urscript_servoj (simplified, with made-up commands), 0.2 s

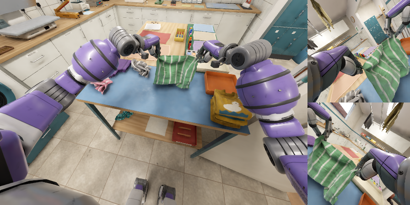R joints 61 29 -30 101 36 -58 13, 626 -105 221, 44 20 -88, 80 36 48, 0, tips 15 44 122, 20 57 125, 4 53 123, -12 52 122. L joints 70 39 -46 100 40 -49 25, 627 107 222, 44 -20 -88, -79 37 -48, 0, tips 15 -41 125, 21 -52 126, 4 -48 125, -13 -47 121. Torso joints 496. Base. Camera 121 16 500, 58 13 -80, 21 -98 0
right: servoj([1.0595, 0.5067, -0.5168, 1.7568, 0.6263, -1.0155, 0.2279])
right: rq_move(255)
right: set_thumb([0.015, 0.044, 0.122])
right: set_index([0.020, 0.057, 0.125])
right: set_middle([0.004, 0.053, 0.123])
right: set_ring([-0.012, 0.052, 0.122])
left: servoj([1.2190, 0.6836, -0.7988, 1.7494, 0.6913, -0.8627, 0.4317])
left: rq_move(255)
left: set_thumb([0.015, -0.041, 0.125])
left: set_index([0.021, -0.052, 0.126])
left: set_middle([0.004, -0.048, 0.125])
left: set_ring([-0.013, -0.047, 0.121])
set_torso([0.496])
set_base([0.000, 0.000, 0.0000])

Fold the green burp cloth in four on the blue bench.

right: servoj([0.9168, 0.5484, -0.4979, 1.8917, 0.5573, -0.9790, 0.2770])
right: set_thumb([0.017, 0.053, 0.118])
right: set_index([0.020, 0.048, 0.121])
left: servoj([1.0871, 0.7375, -0.7772, 1.8827, 0.5835, -0.8376, 0.5142])
left: set_thumb([0.017, -0.065, 0.115])
left: set_index([0.019, -0.036, 0.119])
left: set_middle([0.005, -0.043, 0.122])
left: set_ring([-0.013, -0.047, 0.122])
set_base([0.000, 0.000, -0.0001])
